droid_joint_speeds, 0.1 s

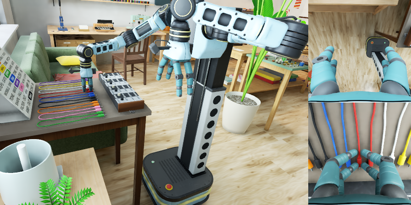R joints 44 32 -49 68 51 -85 115, 545 -268 24, 1 -1 -100, -4 -100 1, 7, tips 18 -12 130, 19 10 129, -19 11 130, -19 -11 130. L joints 90 89 -77 123 -83 101 -55, 368 362 291, 0 0 -100, 0 -100 0, 112, tips 19 66 131, 19 -66 131, -19 -66 131, -19 66 131. Torso joints 758. Base. Camera 699 867 525, -42 -79 -46, -90 43 8

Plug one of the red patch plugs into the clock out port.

[0.00, -0.01, -0.01, -0.03, -0.01, 0.02, -0.01, 0.88, 0.000, 0.000, 0.000, 0.000, 0.000, 0.000, 0.000, 0.000, 0.000, 0.000, 0.000, 0.000, 0.00, 0.00, 0.00, 0.00, 0.00, 0.00, 0.00, 0.00, 0.000, 0.000, 0.000, 0.000, 0.000, 0.000, 0.000, 0.000, 0.000, 0.000, 0.000, 0.000, 0.000, 0.000, 0.000, 0.00]
